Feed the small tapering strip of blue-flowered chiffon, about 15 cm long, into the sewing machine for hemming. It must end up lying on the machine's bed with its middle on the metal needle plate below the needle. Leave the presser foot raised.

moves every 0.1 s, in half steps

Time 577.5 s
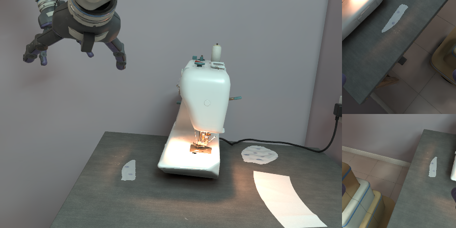C513 R464518414472555578595504531126t500426646i500574647e437481329 L428531542543586472427515433126t500575646i500426647e381417554

R498498498 L498498498t500499500i500501500
L506510492500496496500t500488500i500512500e493518518
L517528483500488490500t500488500i500512500e486544545
L533548473497480486500t500490500i500511500e498576564
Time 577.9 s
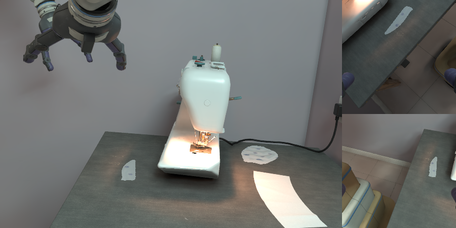C513 R464518414472555578595504531126t500426646i500574647e437481329 L432536540549584475432518429109t500563646i500437647e379422558

L547566464493472486500t500493500i500511500
L554574458492468490500t500494500i500511500
L558574456492466494500t500495500i500511500
L553560462492470500500t500494500i500511500e513630540
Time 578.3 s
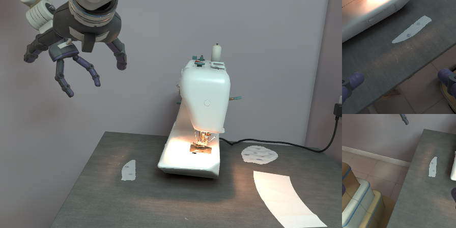C513 R464518415472555578595504531126t500426646i500574647e437481329 L445553531558579481451516414089t500556646i500450647e383449573

L541540474492478504500t500493500i500511500
L529526483492484504500t500492500i500511500
L529526479490486504500t500492500i500512500
L527524485492486506500t500492500i500512500e434686488
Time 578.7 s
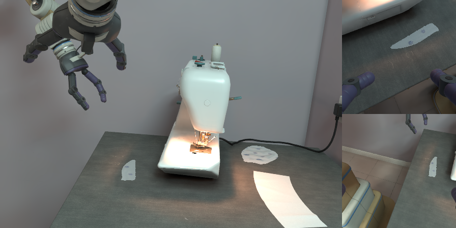C513 R464518414472555578595504531126t500426646i500574647e437481329 L453560526558580483461508408065t500546647i500464647e379473577

L522520495494484506500t500492500i500512500e434720448
L518518497496484506500t500493500i500513500e467702421
L519518485496488506500t500489500i500513500e509660410
L523518481494488506500t500488500i500506500e533616413
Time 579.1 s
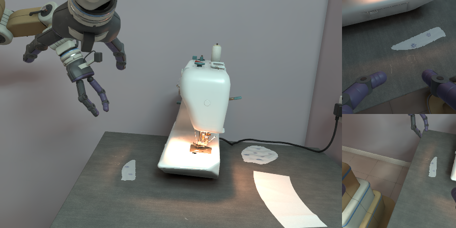C513 R464518414472555578595504531126t500426646i500574647e437481329 L457565526556582485472502404039t500534647i500479647e370514562

L529526477494482506500t500487499i500505499e548610390
L533536469496474506500t500487499e552592384
L537538463498468508500t500495498i500510497e554570390
L535534463502464508500t500497500i500501500e550550396
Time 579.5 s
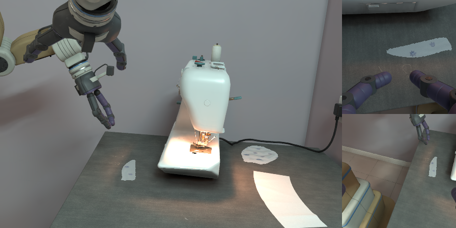C513 R464518414472555578595504531126t500426646i500574647e437481329 L464573520553584493492497400020t500522645i500485645e380534539

L527526465504468508500t500496499i500506498e539534412
L521518471506472506500t500488497i500514495e524522435
L513510483506482502500t500500501i500500501e507510466
L504502492502492500500t500502502i500492503e502504488
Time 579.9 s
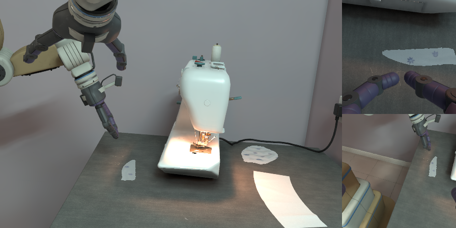C513 R464519414472555578595504531126t500426646i500574647e437481329 L468578515549587504509500400009t500516645i500490644e384540525

Le502500498
hold
hold
hold
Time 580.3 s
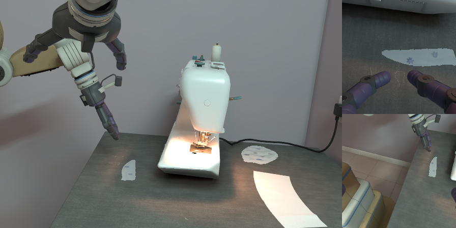C513 R464518414472555578595504531126t500426646i500574647e437481329 L468578515550587504509500400020t500518646i500482647e384540524

L512500508502500508500e538504449
L523508513501500518500e564508382
L526520509497500530500e580494389
L526530507497502536500e580476457
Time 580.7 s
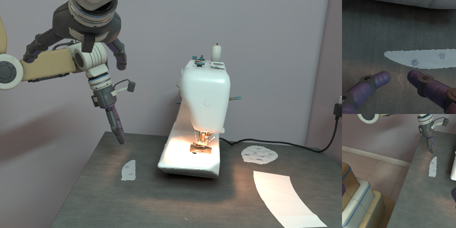C513 R464518414472555578595504531126t500426646i500574647e437481329 L473582517535594502509499400020t500518646i500482647e395540507

L530534509499502538500e579468519
L533540513499502536500e574462551
L528544509499500532500e568454561
L522548507499500526500e562452554
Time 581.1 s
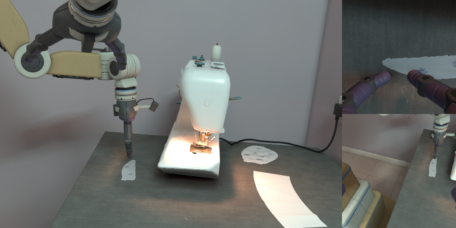C513 R464518414472555578595504531126t500426646i500574647e437481329 L479593519509600501508500400020t500518646i500482647e411532515

L512536506499500516500
L506520504500500508500
L500508500
hold
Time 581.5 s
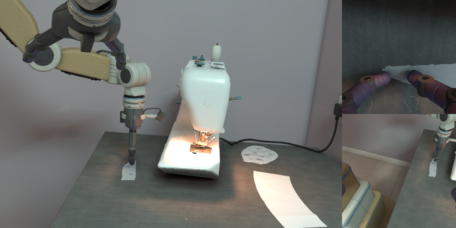C513 R464518414472555579595504531126t500426646i500574647e437481329 L481597519503600501507501400019t500518646i500482647e417527519

hold
Lt500501500
Lt500496500i500505500
hold
hold
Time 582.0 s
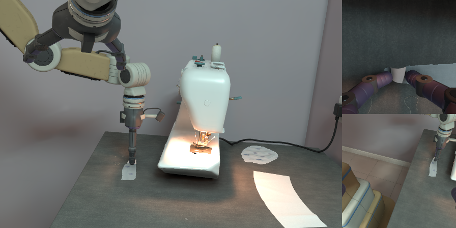C513 R464518414472555578595504531126t500426646i500574647e437481329 L481597519503600501507501400014t500516646i500485647e417527519

L496504500t500495500i500505500
Li500505500
Lt500495500i500505500
Lt500495500i500505500
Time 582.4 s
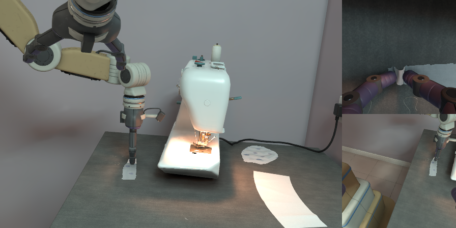C513 R464518414472555579595504531126t500426646i500574647e437481329 L481597519503600501507501400005t500512646i500490647e417527519

Lt500495500i500505500
Lt500495500i500505500
Lt500495500i500505500
Lt500495500i500506500
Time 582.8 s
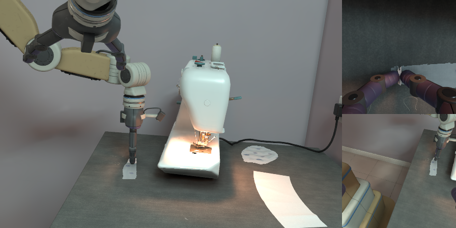C513 R464518414472555579595504531126t500426646i500574647e437481329 L481596519503600501507501400000t500509647i500493647e417527519

Lt500499499i500507499
Lt500490495i500514493
Lt500480490i500525485
L494504500t500473486i500533477
L494494500500500496500
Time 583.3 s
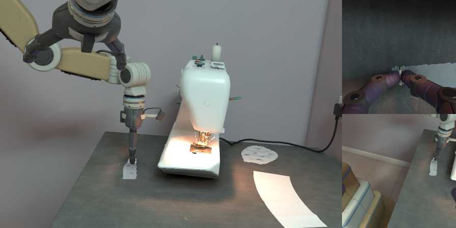C513 R464518414472555578595504531126t500426646i500574647e437481329 L481596519503600501507501400000t500510647i500495647e417527519

L494480500500500492500i500533478
L496460496500500488500
L498446492501498484500
L500434488503498478500
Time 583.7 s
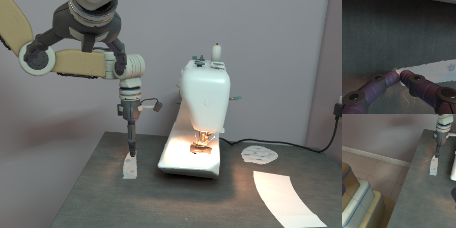C513 R464518414472555578595504531126t500426646i500574647e437481329 L481589519512599501508500400000t500509647i500494647e413531515

L503426482503496476500
L505422474503494474500
L509424464503494474500
L516428453503492472500
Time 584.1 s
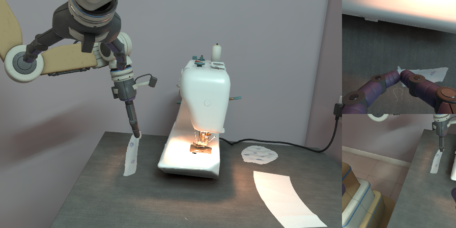C513 R464518414472555578595504531126t500426646i500574647e437481329 L483574514531595504512501401000t500509647i500494647e409534502

L522430445503492472500
L524436441505492472500e489506516
L528438435505492472500e492504544
L527444431503494474500e504496562
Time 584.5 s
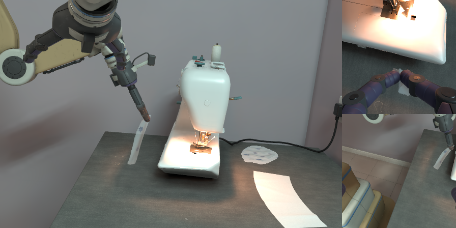C513 R464518414472555578595504531126t500426646i500574647e437481329 L490559501549586511518502402000t500509647i500494647e406536504

L527452429501494474500e522482565
L524462437501496478500e534474557
L518470449501496484500e538472543
L515478461502498488500
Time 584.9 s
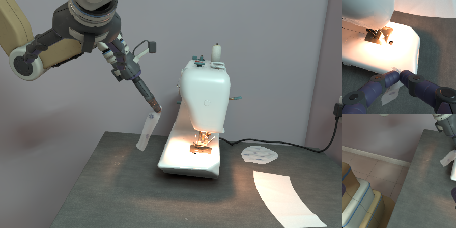C513 R464518414472555578595504531126t500426646i500574647e437481329 L496551487562577515523501403000t500508647i500493647e412531516

L509486474502500490500
L503492486
hold
hold
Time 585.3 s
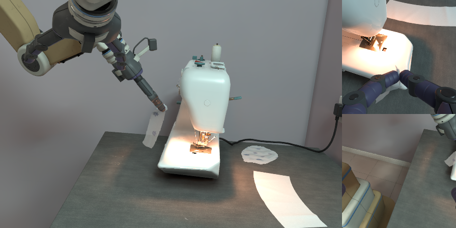C513 R464518414472555578595504531126t500426646i500574647e437481329 L498550484565574517524501403000t500508647i500493647e415528518

hold
hold
L498496500
L496494500
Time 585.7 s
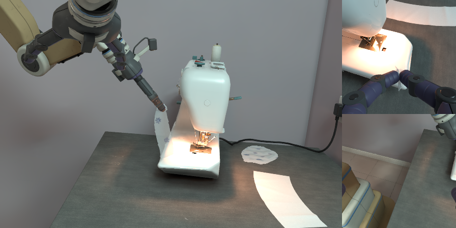C513 R464518414472555578595504531126t500426646i500574647e437481329 L498549483565574516523501403000t500508647i500493647e415529518

hold
hold
hold
hold
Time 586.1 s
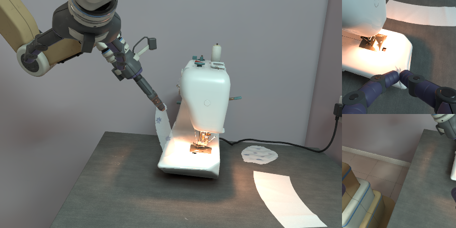C513 R464518414472555578595504531126t500426646i500574647e437481329 L497549483565574516523501403000t500508647i500493647e415529518

hold
hold
hold
hold
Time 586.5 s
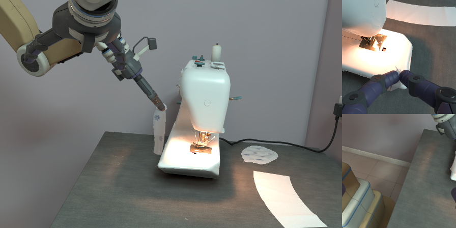C513 R464518414472555578595504531126t500426646i500574647e437481329 L497549483565574516523501403000t500508647i500493647e415529518

hold
hold
hold
hold
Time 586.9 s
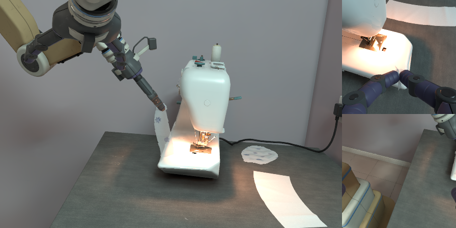C513 R464518414472555578595504531126t500426646i500574647e437481329 L497549483565574516523501403000t500508647i500493647e415529518

hold
hold
hold
hold
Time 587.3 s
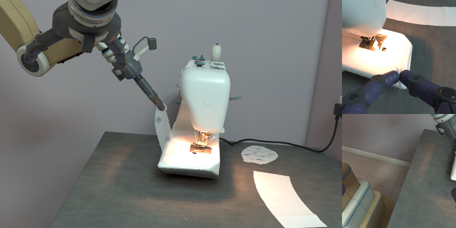C513 R464518414472555578595504531126t500426646i500574647e437481329 L497549483565574516523501403000t500508647i500493647e415529518

hold
hold
hold
hold
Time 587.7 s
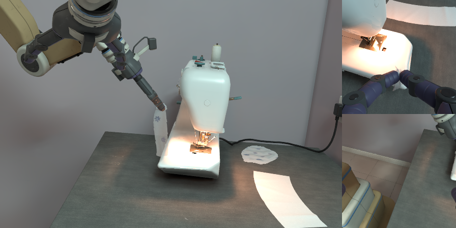C513 R464518414472555578595504531126t500426646i500574647e437481329 L497549483565574516523501403000t500508647i500493647e415529518

hold
hold
hold
hold
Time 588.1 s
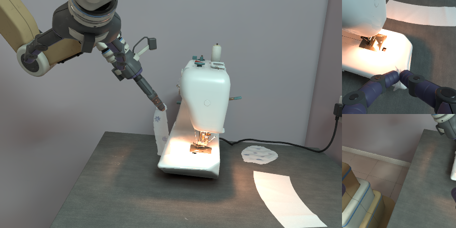C513 R464518414472555578595504531126t500426646i500574647e437481329 L497549483565574516523501403000t500508647i500493647e415529518

hold
hold
hold
hold
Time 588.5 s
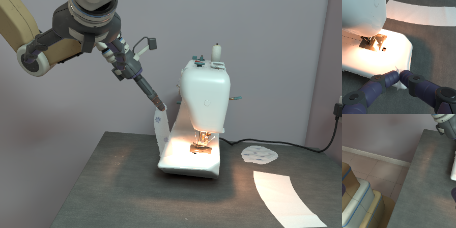C513 R464518414472555578595504531126t500426646i500574647e437481329 L497549483565574516523501403000t500508647i500493647e415529518

hold
hold
hold
hold
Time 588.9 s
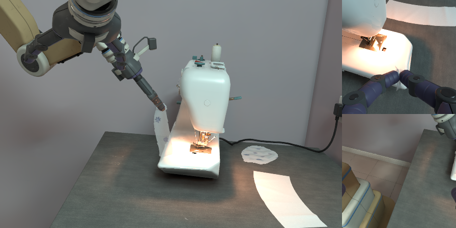C513 R464518414472555578595504531126t500426646i500574647e437481329 L497549483565574516523501403000t500508647i500493647e415529518

hold
hold
hold
hold
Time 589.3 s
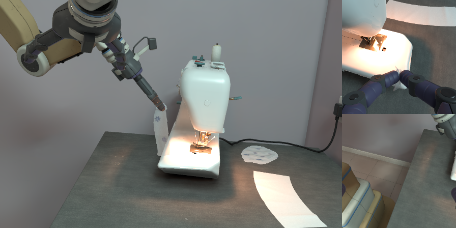C513 R464518414472555578595504531126t500426646i500574647e437481329 L497549483565574516523501403000t500508647i500493647e415529518

hold
hold
hold
hold
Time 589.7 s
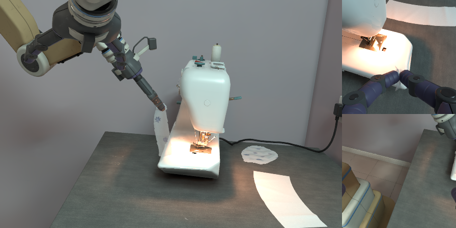C513 R464518414472555578595504531126t500426646i500574647e437481329 L497549483565574516523501403000t500508647i500493647e415529518

hold
L512494500500498496500
L528494497502498492500
L544494494502498490500
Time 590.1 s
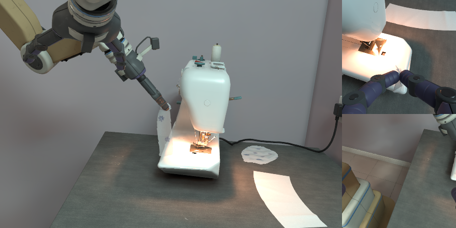C513 R464518414472555578595504531126t500426646i500574647e437481329 L501549483567572517524501403000t500508647i500493647e418526519

L556494494501496486500e541458514
L570496493503496482500e544454506
L578502499505496480500e546454492
L574512501505496476500e537462481
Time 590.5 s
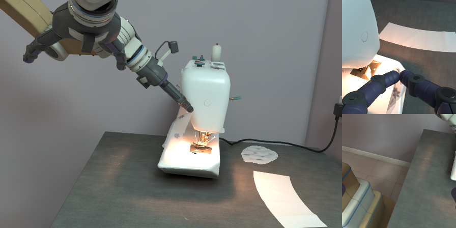C513 R464518414472555578595504531126t500426646i500574647e437481329 L516549482574564522528501404000t500508647i500493647e428516520

L558524506505496476500e523478475
L538536513505498474500e509496476
L519546517505500476500e495514478
L501554524505502476500e481528485
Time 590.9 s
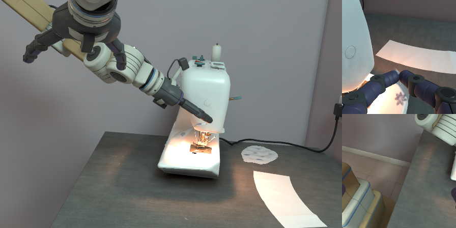C513 R464518414472555578595504531126t500426646i500574647e437481329 L526556485583549527531500405000t500508647i500493647e430515516

R496496502 L485560529505506478500e470538489
L473560535505508482500e460544496
L469556539505510484500e456544500
L470550541504510488500e460536509
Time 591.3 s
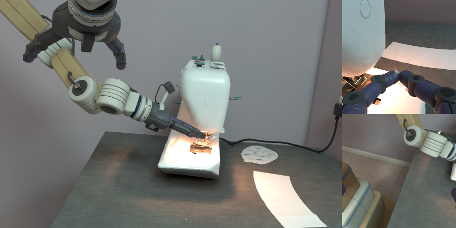C513 R464518414472555578595504531126t500426646i500574647e437481329 L523569492590536523525499403000t500508647i500493648e422523516

L470544545502510490500e463530519
L474536545502512494500e465522527
L478528549502512496500e473510535
L482520553500512498500e480502543
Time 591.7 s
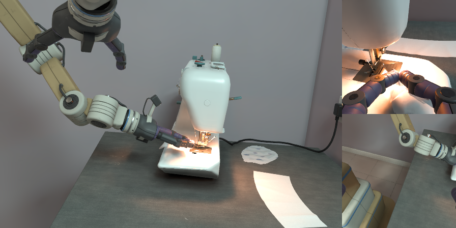C513 R464518414472555578595504531126t500426646i500574647e437481329 L518577501594531516517500401000t500508647i500493648e415528523

L488512550500512500500e482498545
L492506550500512500500e482496541
L498502548500512498500e485492537
L502498544500510498500e491492526
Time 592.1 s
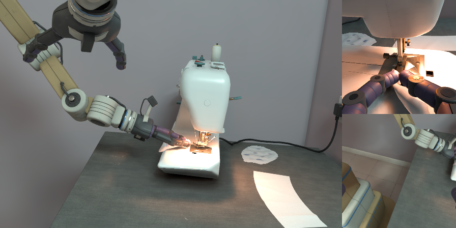C513 R464518414472555578595504531126t500426646i500574647e437481329 L516580512595531508508500400000t500508647i500493647e410527532

L506496540500508500500e493494518
L507496536500506500500e498496510
L509498532e502498502
L511496526500502498500e506500496
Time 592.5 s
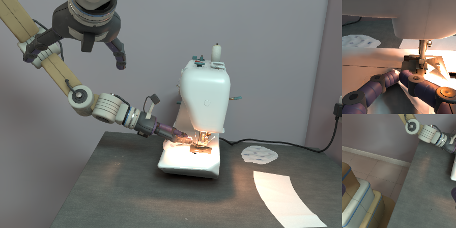C513 R464518414472555578595504531126t500426646i500574647e437481329 L518580520595531504504500400000t500508646i500493648e409526535

L513496520e508502490
L515496519500500496500
L513498516
L510496512500500498500
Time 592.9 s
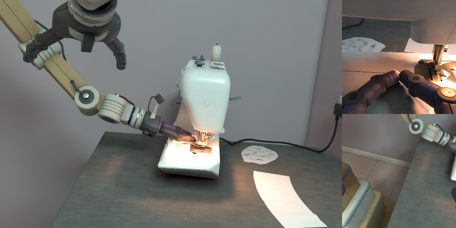C513 R464518414472555578595504531126t500426646i500574647e437481329 L522580524596529503503500400000t500508647i500493647e410526533

L510494506
L508494504
L504496504
L500496500500500498500
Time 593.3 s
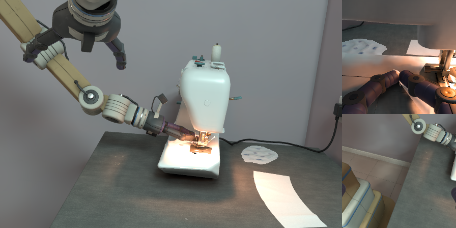C513 R464518414472555578595504531126t500426646i500574647e437481329 L524580526596528502503499400000t500508647i500493647e412526532

hold
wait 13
Lt500478488i500532480
Lt500488493i500519489
Lt500502498i500500497
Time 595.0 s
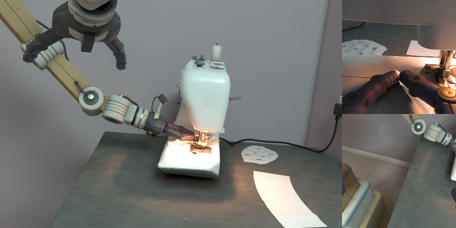C513 R464518414472555578595504531126t500426646i500574647e437481329 L524580526596527502503499400000t500508646i500493647e412526531

Lt500507499i500492499
Lt500508500i500491500
hold
Lt500502501
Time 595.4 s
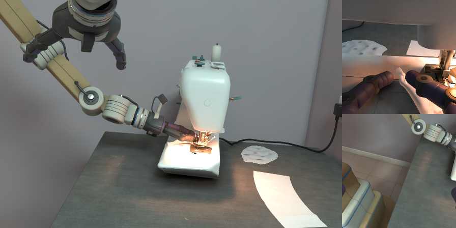C513 R464518414472555578595504531126t500426646i500574647e437481329 L524580526596527502503499400015t500516646i500485647e412526531

Li500499500
L494494500500496500500t500499500
L490492500500488500500
L484490501502478502500
